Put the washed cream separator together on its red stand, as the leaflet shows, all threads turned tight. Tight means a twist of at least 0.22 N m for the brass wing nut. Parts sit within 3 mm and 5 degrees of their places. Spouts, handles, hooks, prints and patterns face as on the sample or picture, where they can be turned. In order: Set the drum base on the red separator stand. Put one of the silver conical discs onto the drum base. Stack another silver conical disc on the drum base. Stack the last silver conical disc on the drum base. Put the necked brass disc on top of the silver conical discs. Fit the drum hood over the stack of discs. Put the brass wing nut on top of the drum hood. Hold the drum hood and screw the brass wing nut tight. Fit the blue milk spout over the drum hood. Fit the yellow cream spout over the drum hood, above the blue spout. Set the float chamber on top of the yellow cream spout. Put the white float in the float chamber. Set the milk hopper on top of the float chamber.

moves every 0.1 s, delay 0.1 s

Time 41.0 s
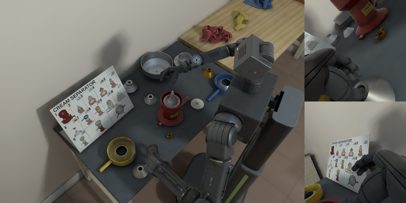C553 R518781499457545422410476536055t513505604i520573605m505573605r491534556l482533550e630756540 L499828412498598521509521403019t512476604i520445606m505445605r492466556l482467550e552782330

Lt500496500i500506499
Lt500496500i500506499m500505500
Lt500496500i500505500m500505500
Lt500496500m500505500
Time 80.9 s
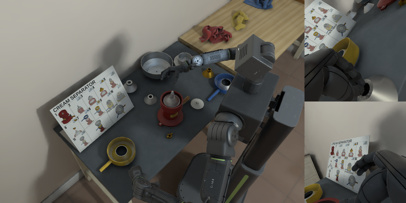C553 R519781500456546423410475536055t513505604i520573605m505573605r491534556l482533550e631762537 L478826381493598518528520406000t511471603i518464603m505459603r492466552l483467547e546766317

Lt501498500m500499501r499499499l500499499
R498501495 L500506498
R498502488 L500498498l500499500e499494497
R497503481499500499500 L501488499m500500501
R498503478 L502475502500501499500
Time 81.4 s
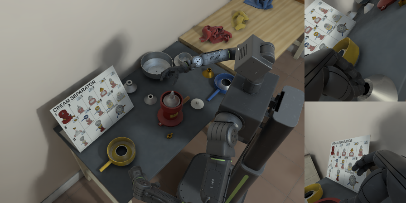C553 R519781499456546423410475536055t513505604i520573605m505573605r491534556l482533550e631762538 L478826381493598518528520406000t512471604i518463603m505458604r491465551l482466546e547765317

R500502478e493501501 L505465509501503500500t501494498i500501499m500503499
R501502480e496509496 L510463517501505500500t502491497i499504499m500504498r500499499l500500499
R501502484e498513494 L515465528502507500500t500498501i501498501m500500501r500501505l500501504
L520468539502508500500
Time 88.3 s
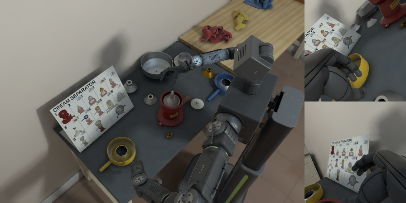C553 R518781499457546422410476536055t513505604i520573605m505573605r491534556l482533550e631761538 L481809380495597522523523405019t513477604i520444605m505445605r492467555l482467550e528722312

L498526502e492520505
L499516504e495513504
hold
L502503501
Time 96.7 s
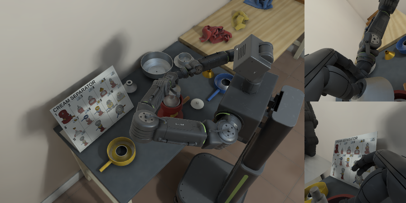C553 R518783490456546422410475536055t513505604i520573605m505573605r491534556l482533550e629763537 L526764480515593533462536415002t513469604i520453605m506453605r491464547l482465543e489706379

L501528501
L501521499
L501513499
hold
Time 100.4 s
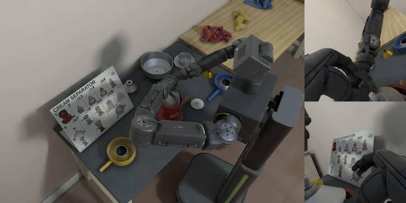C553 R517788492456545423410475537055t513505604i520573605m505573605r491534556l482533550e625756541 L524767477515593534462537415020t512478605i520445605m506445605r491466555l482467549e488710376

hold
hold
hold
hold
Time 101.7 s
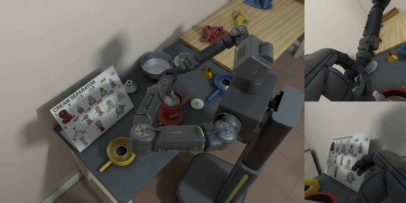C553 R516787501459552425409473531055t513505604i520573605m505573605r491534556l482533550e619740547 L521766477526590535475541412055t512494605i520427606m506427606r491466555l482467550e487719371

R484517506521490500500 L483513499500488480500
R484517505522490500500 L483513499499488480500
R484517505522490500500 L484513499499488479500
R483517505522490500500 L484513499499488479500
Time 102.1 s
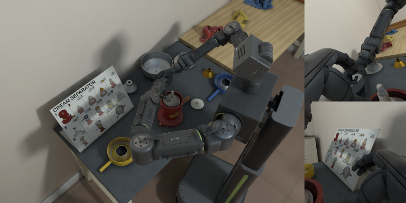C553 R511793503467568434406468514055t513505604i520573605m505573605r491534556l482533550e609735547 L515770477541582539496544410056t512495605i520426605m506426606r491466555l482467550e488730367

R483517505522490500500 L484513499500488479500
R483517505522490500500 L484512499500488479500
R484517505522490500500 L484513499500488479500
R484518505521490500500 L484513499499488479500
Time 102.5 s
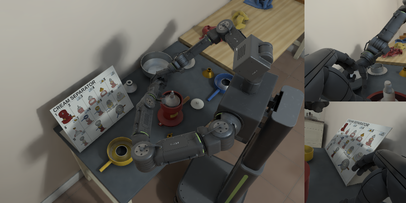C553 R506799505474582449406467495055t513505604i520573605m505573605r491534556l482533550e598730545 L510774478554571544518541411056t512495605i520426605m506426606r491466555l482467550e490740365

R484518505521490500500 L484514499499488480500
R484518504521490500500 L484513499499488480500
R484519503522490500500 L485513499500489481500
R485521501522490500500 L487511499500490483500e510526497
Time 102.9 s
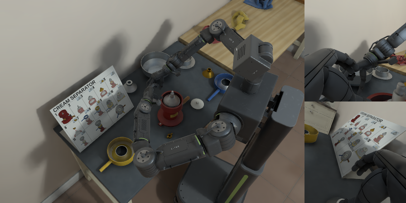C553 R500805508479592466407470477055t513505604i520573605m505573605r491534556l482533550e588727542 L505778478563558551539534414056t512495605i520426605m506426606r491466555l482467550e492748363

R487522499520491500500 L490509500500492486500e509522498
R488523498517492500500 L493506500500494490500e507517499
R491523497512495500500 L497504500e505510500
R493520497507497500500 Le503506501
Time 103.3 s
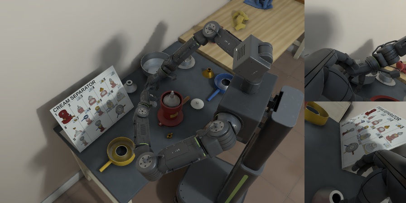C553 R496813509481597486411477461055t513505604i520573605m505573605r491534556l482533550e579727538 L501781478567547557552526418056t512495605i520426605m506426606r491466555l482467550e495755361

R496514497 L500500500500499499500
hold
hold
hold
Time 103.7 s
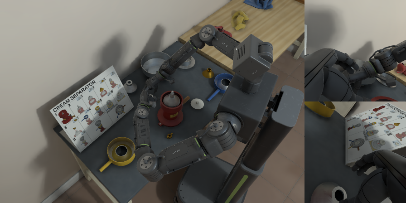C553 R493818508482598491412480458055t513505604i520573605m505573605r491534556l482533550e575731535 L500781478567545559554524419056t512495605i520426605m506426606r491466555l482467550e496756361

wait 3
R502499500
R502499501
hold
R501499500
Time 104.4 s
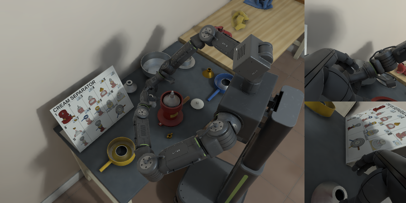C553 R494819508482598491412480458055t513505604i520573605m505573605r491534556l482533550e576731535 L500781478567545559554524419056t512495605i520426605m506426606r491466555l482467550e496756361

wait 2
R498506498t500507500i500495500m500494500
R496514497t500512500i500489500m500489500
R494520496500500501500t500513500i500488500m500488500
R493523496t500511500i500488500m500488500
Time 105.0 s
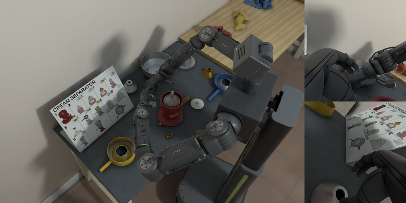C553 R493820508482598491412480458046t513510604i520569605m505569605r491534556l482533550e575732535 L500781478567545559554524419056t512495605i520426605m506426606r491466555l482467550e496756361

R494520496t500500499i500499500m500499500
R495515497t500505499i499497499m500497499r500500499l500500499
R498509498t500502500i500496500m500496500r500499500l501500500
Rt500502501
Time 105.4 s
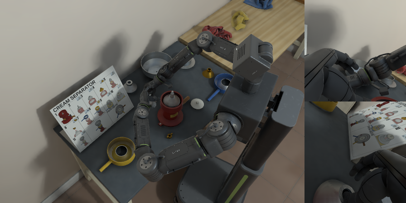C553 R490827507481598491412479458030t513518604i520561605m505561605r491534556l482533550e573739532 L500781478567545559554524419056t512495605i520426605m506426606r491466555l482467550e496756361

Rt500502500i500496500
Rt500502500i500499500
Rt500507499i499497499m500496499r500501499l500501499
Rt501511498i499495499m500495498r500500497l500500498
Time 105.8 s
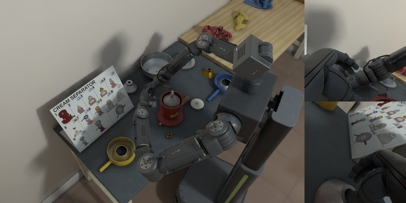C553 R490828507481598491412479458021t513522604i520555605m505555605r491533556l482532550e572740532 L500781478567545559554524419056t512495605i520426605m506426606r491466555l482467550e496756361

Rt500503500i500495500m500495500r500501500l500500501
Rt500502501m500496501r500500501l500500501
R501499499t499500501i501497501m500497501
Rt499502501i500496500m500495500
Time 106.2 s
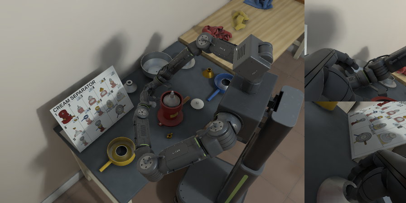C553 R490828507481598491412479458010t513528604i520551605m505550605r492534555l482533550e572740532 L500781478567545559554524419056t512495605i520426605m506426606r491466555l482467550e496756361

Rt500504500i500495500m500494500
Rt500505500i500494500m500499500
Rt500500499i500495500
Rt500504498i500499499m500497498
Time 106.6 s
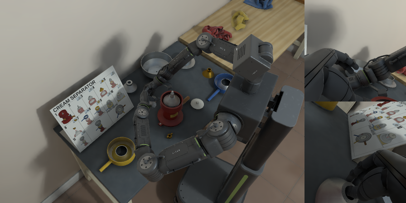C553 R490828507481598491412479458006t513529605i520546606m505547606r492534556l482533550e572740532 L500781478567545559554524419056t512495605i520426605m506426606r491466555l482467550e496756361

Rt501509497i499497498m500494498r500500499l500500499
Rt501512497i499497498r500500497l501500498
R501495500 L506500501
R501488500t501512496i499496498m499494497l501500498 L514501503
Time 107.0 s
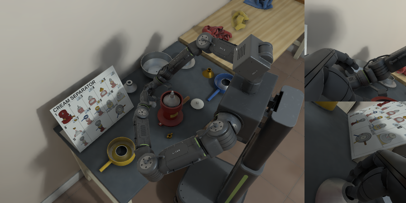C553 R490828507481598491412479458004t513529605i520546605m506547606r492534554l482533549e572740532 L500781478567545559554524419056t512495605i520426605m506426606r491466555l482467550e496756361

R502477500500499500500m499493496r500500498l500500498 L520501505
R504464499500498500500i498495498r500500498 L523501506500501500500
R510454499499496501500r500500498l500500498 L522501506
R518447499499493501500t501511496m499494497r500500498 L521501505
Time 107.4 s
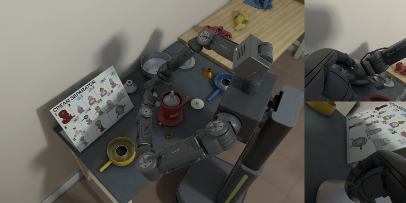C553 R490820507481598491412479457003t513530604i520546605m506546605r492534552l482533547e573735533 L506782480567545558554524419056t512495605i520426605m506426606r491466555l482467550e495756362

R527443499498491502500t501512496i499495498m499493497r500500498l501501498 L516501504
R534442499498489502500r500500498 L511501502
R538441498497488503500r500501498l500501498
R540441496497488503500
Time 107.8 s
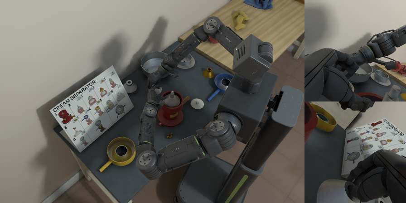C553 R498803507479597488417476449002t513530604i519545605m505545605r492534549l483534545e580720538 L511783481568545558553524419056t512495605i520426605m506426606r491466555l482467550e495756364

R540440494497488502500
R540440490497488502500e538457503
R538441485497487502500r500501499l500501499e539465502
R535444480497487502500e539473502
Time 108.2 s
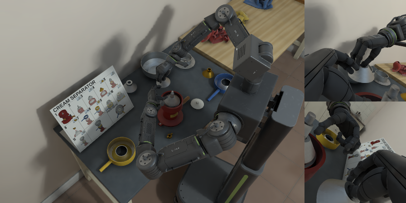C553 R511784505478596482426471440002t513530604i519545605m505545605r492534548l482534544e592704541 L511783481568545558553524419056t512495605i520426605m506426606r491466555l482467550e495756364

R531449474497488502500e532479500
R524457468498489502500e524485500
R517466461498490502500e511490498
R510474455498490502500e498492496
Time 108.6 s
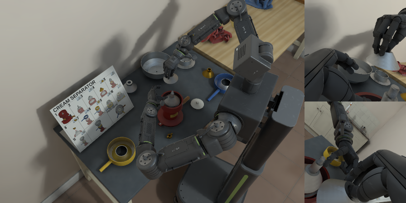C553 R520768496478595477435468431002t513530604i519545605m505545605r492535547l482535543e604696541 L511783481568545558553524419056t512495605i520426605m506426606r491466555l482467550e495756364

R505480453498491502500e489494495
R503486453498491501500
R502493459498493501500
R502502468498494501500
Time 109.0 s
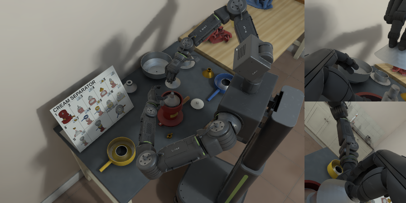C553 R522762481479594473442465426002t513530604i519545605m505545605r492535547l482535543e602694539 L511783481568545558553524419056t512495605i520426605m506426606r491466555l482467550e495756364

R502512478498495502500
R502523487499496501500
R501528493499497501500
R501528497
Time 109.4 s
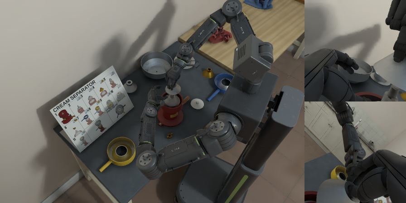C553 R522766474479593470447464423002t513530604i519545605m505545605r492535547l482535543e597697539 L511783481568545558553524419056t512495605i520426605m506426606r491466555l482467550e495756364

R501521499
R501512500
hold
R501501499
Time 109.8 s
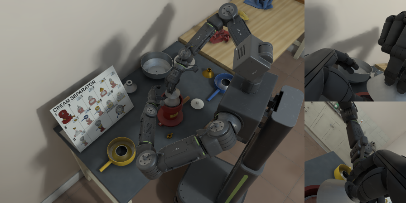C553 R522773474479593469448463423002t513530604i519545605m505545605r492535547l482535543e595703541 L511783481568545558553524419056t512495605i520426605m506426606r491466555l482467550e495756364

hold
hold
Rt500512496r499501499
L501499500
L501499501
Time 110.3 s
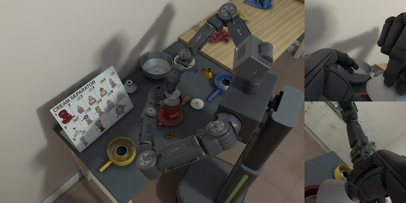C553 R522773474479593469448463423002t512530604i519545605m505545605r491536547l482535543e595703541 L511783481568545558553524419056t512495605i520426605m506426606r491466555l482467550e495756364

hold
hold
hold
Rt500509497i500497499m500495497
Rt500503499i500499500m500498499 L501500499500500501500
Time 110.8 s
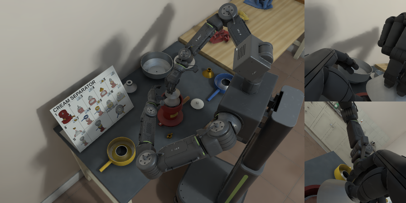C553 R522773474479593470448463423002t512530604i519545605m505545605r491536547l482535543e595703541 L511783481568545558553524419056t512495605i520426605m506426606r491466555l482467550e495756364

Rt500499500i500501500m500501500
Rt500499500i500501500m500501500
Rt500498500i500502500m500502500 L501499500
Rt500498500i500503500m500502500
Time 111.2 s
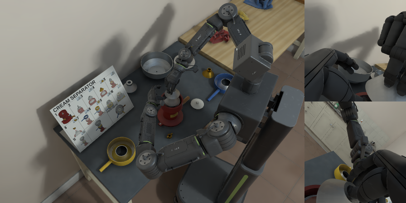C553 R522773474479593470448463423006t512528605i520547605m505547605r491536547l482535543e595703541 L511783481567546558553524419056t512495605i520426605m506426606r491466555l482467550e495755364

Rt500495500i500506500m500507500r500499501l500500501
Rt501495500i500507500m500507500
Rt501497500m500506500r500498505l501498504
Rt501497500l501497504
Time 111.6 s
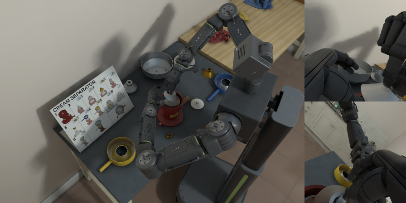C553 R522773474479593470448463423014t512526604i520552605m505552605r491535547l481535543e595703541 L511783482567546558553524419056t512495605i520426605m506426606r491466555l482467550e495755364

Rt500497500l501498505
Rr500501503
R502499500t500497501r500501503 L501500499
R503495502t500496501r500500502l500500501 L500504499
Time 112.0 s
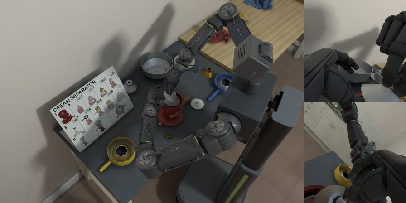C553 R522773474479593470448463423018t513525604i520555605m505555605r491534552l482533548e595703541 L511783481567546558553524419056t512495605i520426605m506426606r491466555l482467550e495755364

R504491504r500500502l500500501 L499509498
R505487506l500500501 L499513498
R506485506t500501500r500500501 L498515498
R506485506 L494513497
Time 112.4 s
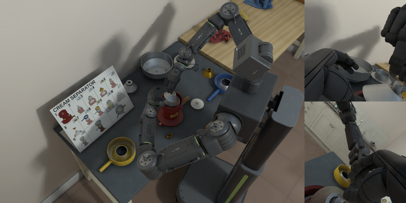C553 R522771475479593470448463423021t513521605i520555605m505555605r491534555l482533550e596702541 L510785481567546558553524419056t512495605i520426605m506426606r491466555l482467550e496758364

R506486506 L490510496
R504490504 L488505495
Rt500501500 L488501495
L491498497
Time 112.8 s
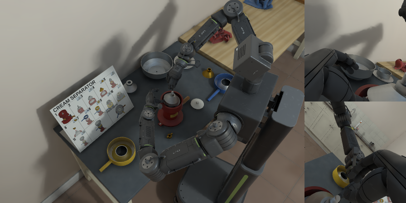C553 R524766477479593470448463423020t513523605i520555605m505555605r491534555l482533550e600698541 L508789480568546558553524419056t512495605i520426605m506426606r491466555l482467550e498762363

hold
hold
hold
hold
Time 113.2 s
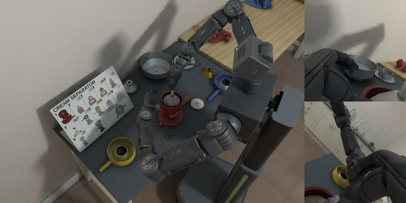C553 R524766477479593470448463423019t513524605i520555605m505555605r491534555l482533550e600698541 L505789480567546558553524419056t512495605i520426605m506426606r491466555l482467550e498762363

R502495501500501500500t500495500i500506500m500505500 L495494497
R505493504499502499500t500490500i500510500m500510500 L489489495499500501500
R510496511499505499500t500491500m500509500 L482487491498500503500
R517503519498508498500 L479490486496501505500
R526511531497512497500 L474498479494502508500e493479490
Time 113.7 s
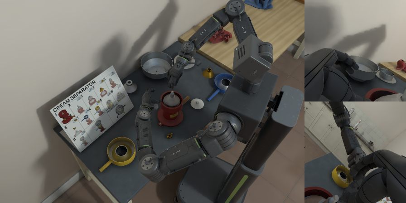C553 R525764478479593469446463424034t513516605i520563605m505563605r491534555l482533550e603697541 L502786478567547558553524419056t512495605i520426605m506426606r491466555l482467550e497760362

R534517540495516495500e556525513 L469506471491502512500e494478486
R539521547494519494500e571542513 L462513463488503515500e496477484
R542523550494521493500e581555508 L458516458487503517500e498479483
R542523551494523493500e583560498 L457517457486503517500
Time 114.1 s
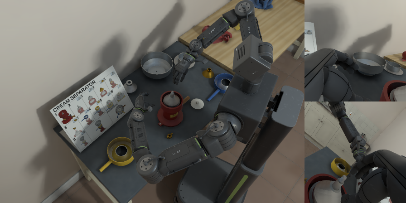C553 R534769490478592468434462436038t513514605i520565605m505565605r491534555l482533550e619704545 L492788470562559552549523416056t512495605i520426605m506426606r491466555l482467550e495753358

R542523550494523493500 L460515459487503516500
R541523549494523493500 L468512467489502513500
R541523549494523492500e568553472 L476509475492502510500
R541524550494523492500e557538469 L486505485
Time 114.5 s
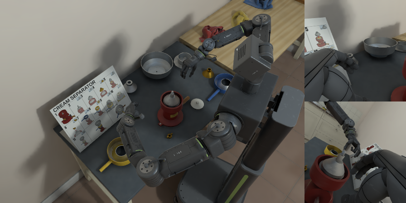C553 R547776506476591467418463457038t513514605i520565605m505565605r491534555l482533550e646724542 L479793457552576540542519411056t512495605i520426605m506426606r491466555l482467550e495747353

R541524551494523492500e548519470
R542524551494523492500e539505473
R541523551494523492500e533498476 L500500499
R541522550494523492500e527499478
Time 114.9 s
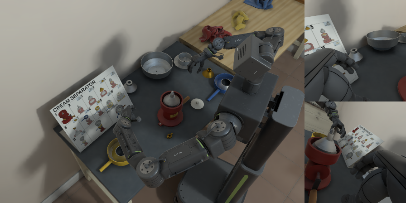C553 R560784522475591466407467482038t513514605i520565605m505565605r491534555l482533550e663734533 L475795453548580537540517410056t512495605i520426605m506426606r491466555l482467550e495746352

R541522550495523492500e522501480
R541522550494523493500e520502481
R542522550494523493500e515504484
R542523551494523493500e512503487
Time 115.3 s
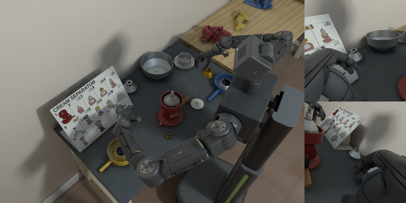C553 R573791538473590466404475509038t513514605i520565605m505565605r491534555l482533550e671734525 L475795453548580537540517410056t512495605i520426605m506426606r491466555l482467550e495746352

R542523551494523493500e508502491
R542523551494522493500e505502494
R541522549495521493500e502500498
R535521542496519494500e499501501
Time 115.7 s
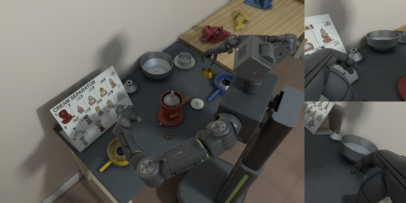C553 R586798554471590466407483534038t513514605i520565605m505565605r491534555l482533550e675735522 L475795453548580537540517410056t512495605i520426605m506426606r491466555l482467550e495746352

R528520534497516495500e498501502
R519521523497512496500e495503505
R511524513498509497500
R504524505499506497500
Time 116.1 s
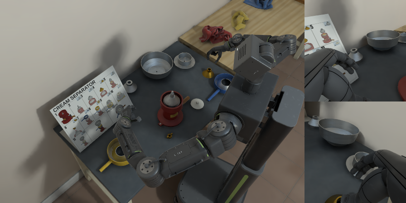C553 R596806567470589467415491553038t513514605i520565605m505565605r491534555l482533550e674736522 L475795453548580537540517410056t512495605i520426605m506426606r491466555l482467550e495746352

R500522499
R499515497
hold
hold
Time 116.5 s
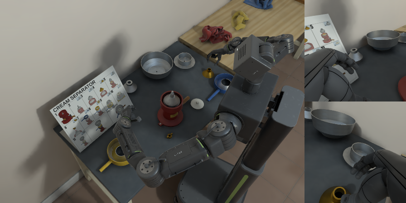C553 R596813567471590467417493556038t513514605i520565605m505565605r491534555l482533550e672737524 L475795453548580537540517410056t512495605i520426605m506426606r491466555l482467550e495746352

R500500499
hold
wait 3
R500499498
hold
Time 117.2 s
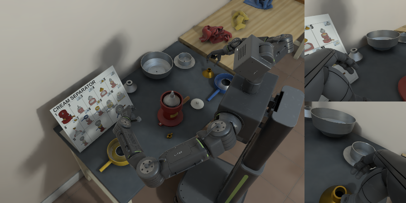C553 R596813567471590468417493556038t513514605i520565605m505565605r491534555l482533550e672737524 L475795453548580537540517410056t512495605i520426605m506426606r491466555l482467550e495746352

hold
hold
R498507497
R496515495500500501500
R494523493e484496516
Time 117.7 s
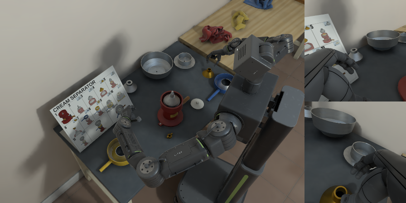C553 R596814567471590468417493556038t513514605i520565605m505565605r491534555l482533550e672737524 L475795453548580537540517410056t512495605i520426605m506426606r491466555l482467550e495746352

R494525493e474484526
R495524494e471479528
R497520495e474485523
R498513496e483494513 L500500498
